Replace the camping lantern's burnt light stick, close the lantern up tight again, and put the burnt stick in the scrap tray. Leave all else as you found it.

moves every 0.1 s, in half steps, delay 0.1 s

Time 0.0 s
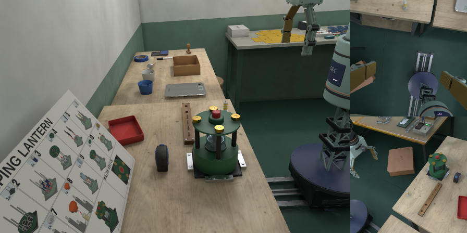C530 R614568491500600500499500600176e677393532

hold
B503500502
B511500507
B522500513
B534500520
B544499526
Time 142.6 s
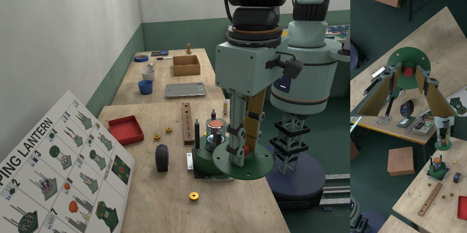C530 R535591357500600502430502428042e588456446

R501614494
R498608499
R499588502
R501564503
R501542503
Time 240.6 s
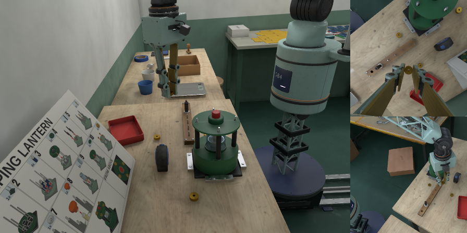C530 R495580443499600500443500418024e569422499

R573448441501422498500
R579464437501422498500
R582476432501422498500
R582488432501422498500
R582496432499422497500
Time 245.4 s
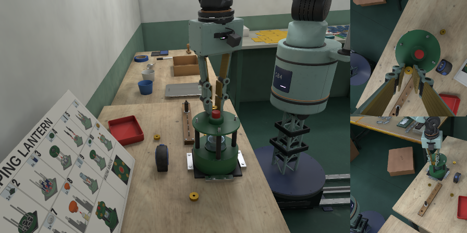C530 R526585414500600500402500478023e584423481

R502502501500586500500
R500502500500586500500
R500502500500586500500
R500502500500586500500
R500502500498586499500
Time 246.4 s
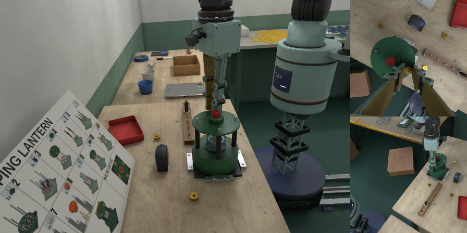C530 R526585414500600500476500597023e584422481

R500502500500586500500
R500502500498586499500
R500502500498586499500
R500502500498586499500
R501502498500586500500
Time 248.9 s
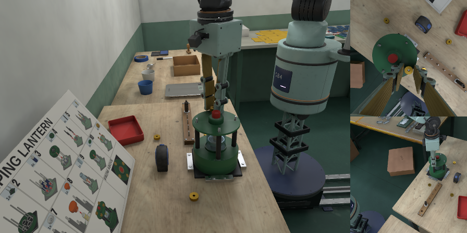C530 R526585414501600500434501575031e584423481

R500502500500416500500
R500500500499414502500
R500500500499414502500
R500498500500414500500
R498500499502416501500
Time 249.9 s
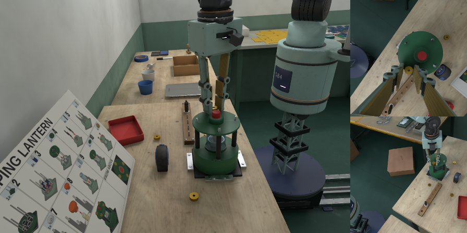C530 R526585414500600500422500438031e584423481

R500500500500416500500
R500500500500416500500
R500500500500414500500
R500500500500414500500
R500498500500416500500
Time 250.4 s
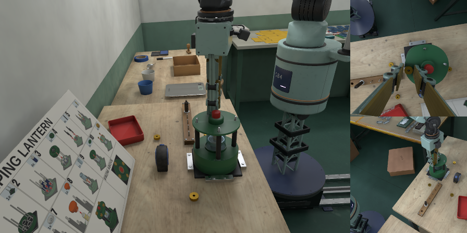C530 R526585414500600500479500402031e584423481

R500498500500416500500
R500500500500428500469
R500500500500458500500
hold
hold
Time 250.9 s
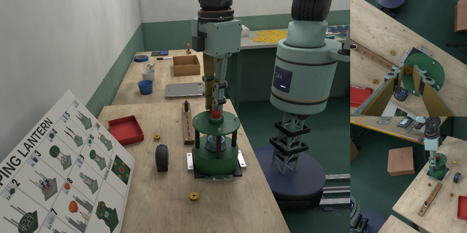C530 R526585414500600500543500410024e584423481

hold
hold
hold
hold
R500500500500534500500
R500500500500570500500
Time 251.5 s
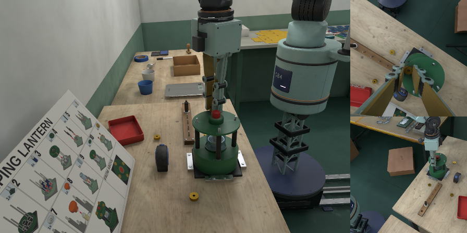C530 R526585414500600500541500409023e584423481

R500500500500586500500
R500500500500586500500
R500500500500586500500
R500500500500586500500
R500500500500586500500
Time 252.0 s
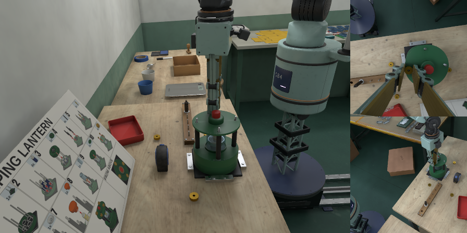C530 R526585414500600500466500406023e584423481

R500500500500586500500
R500500500500586500500
R500500500500586500500
R500500500500586500500
R500500500500586500500
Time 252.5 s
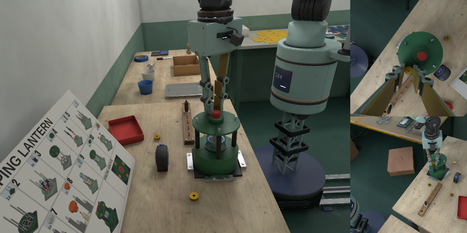C530 R526585414500600500410500456023e584423481

R500500500500586500500
R500500500500586500500
R500500500500586500500
R500500500500586500500
R500500500500586500500
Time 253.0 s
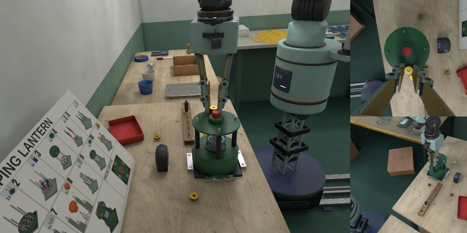C530 R526585414500600500405500531023e584423481

R500500500500586500500
R500500500500586500500
R500500500500586500500
R500500500500586500500
R500500500500586500500
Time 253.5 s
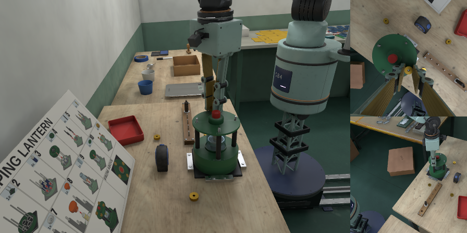C530 R526585414500600500461500592023e584423481

R500500500500586500500
R500500500500586500500
R500500500500586500500
R500500500500586500500
R500500500500586500500
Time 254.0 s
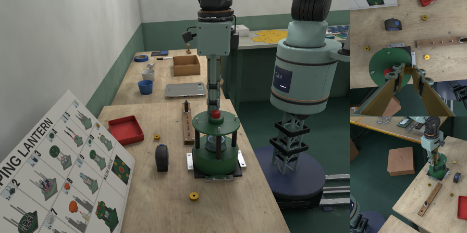C530 R526585414500600500536500593023e584423481

R500500500500586500500
R500500500500586500500
R500500500500588500500
R500500500500588500500
R500500500500578500510
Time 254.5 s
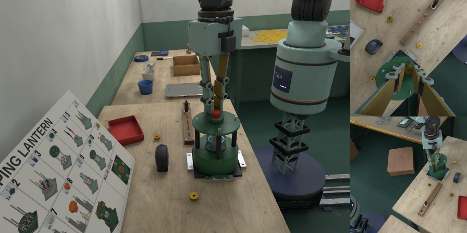C530 R526585414500600500591500541023e584423481

R500500500500548500508
hold
hold
R500500500500492500500
R500500500500462500500
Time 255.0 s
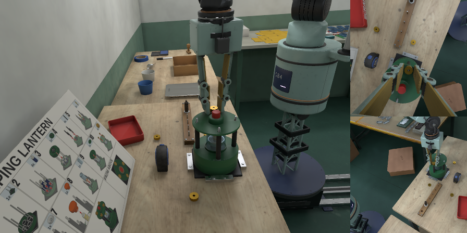C530 R526585414500600500598500522031e584423481

R500500500500432500500
R500500500500416500500
R500500500500414500500
R500500500500414500500
R500500500500416500500
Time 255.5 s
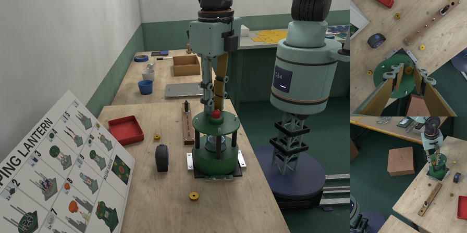C530 R526585414500600500561500579031e584422481

R500500500500416500500
R500500500500416500500
R500500500500414500500
R500500500500414500500
R500500500500416500500
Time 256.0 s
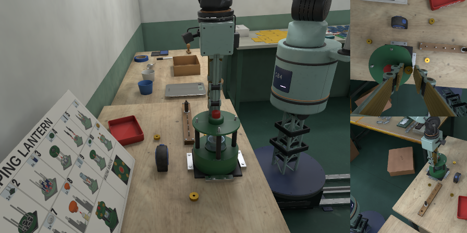C530 R526585414500600500497500600031e584422481

R500500500500416500500
R500500500500414500500
R500500500500414500500
R500500500500416500500
R500500500500416500500
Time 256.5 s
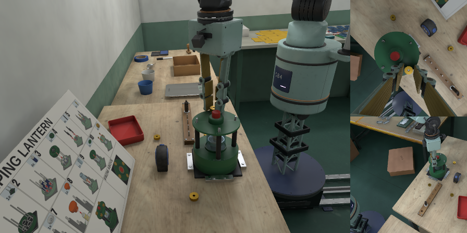C530 R526585414500600500424501565031e584423481

R500500500502414501500
R500500500500414500500
R501500498500416500500
R500500500500416500500
R500500500500416500500
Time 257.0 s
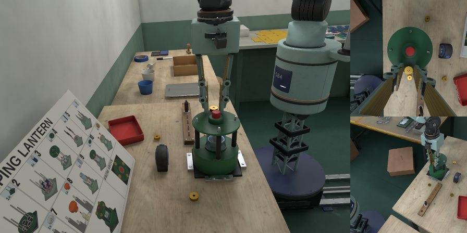C530 R526585414500600500400500494031e584423481

R500500500500414500500
R499500502500416500500
R500500500500416500500
R500500500500416500500
R500500500500414500500
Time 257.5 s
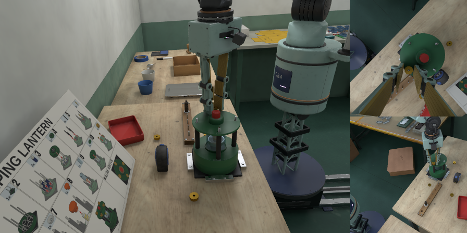C530 R526585414500600500427501432031e584423481

R500500500500414500500
R500500500500414500500
R500500500500416500500
R500500500500416500500
R500500500500428500469
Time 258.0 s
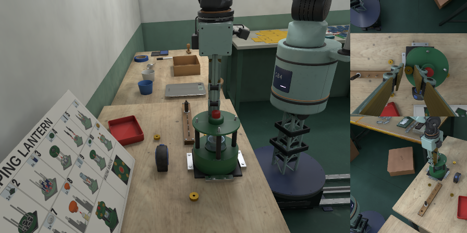C530 R526585414500600501495501400031e584423481

R500500500500458500500
hold
hold
hold
hold
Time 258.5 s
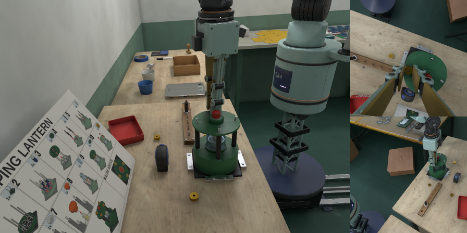C530 R526585414500600501521501402023e584423481

hold
hold
R500500500498534499500
R500500500498570499500
R500500500500586500500
R500500500500586500500
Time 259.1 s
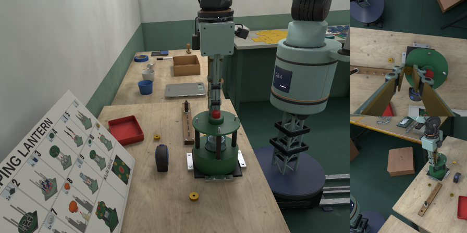C530 R526585414500600500489500401023e584423481

R500500500500586500500
R500500500500586500500
R500500500500586500500
R500500500500586500500
R500500500500586500500
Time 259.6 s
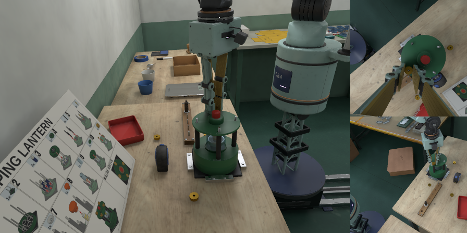C530 R526585414500600500418500442023e584423481

R500500500500586500500
R500500500500586500500
R500500500500586500500
R500500500500586500500
R500500500500586500500
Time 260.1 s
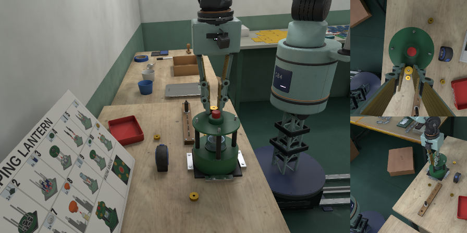C530 R526585414500600500401500516023e584423481

R500500500500586500500
R500500500500586500500
R500500500500586500500
R500500500500586500500
R500500500500586500500
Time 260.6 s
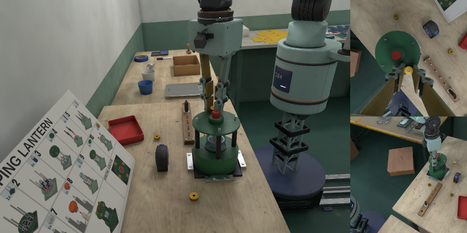C530 R526585414500600500440500580023e584423481

R500500500500586500500
R500500500500586500500
R500500500500586500500
R500500500500586500500
R500500500500586500500
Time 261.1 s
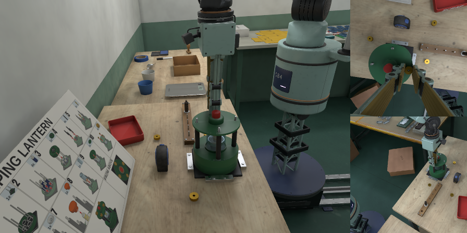C530 R526585414500600500513500599023e584423481

R500500500500586500500
R500500500500588500500
R500500500500586500500
R500500500500586500500
R500500500500586500500
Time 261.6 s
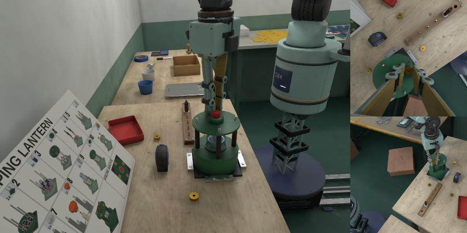C530 R526585414500600500574500567023e584423481

R500500500500586500500
R500500500500586500500
R500500500500578500510
R500500500500548500508
R500500500500518500500
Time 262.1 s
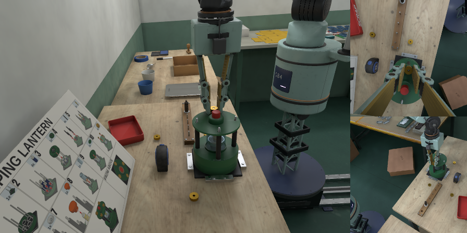C530 R526585414500600500600500499031e584423481

hold
R500500500500492500500
R500502500500460500500
R500500500500430500500
R500500500500416500500
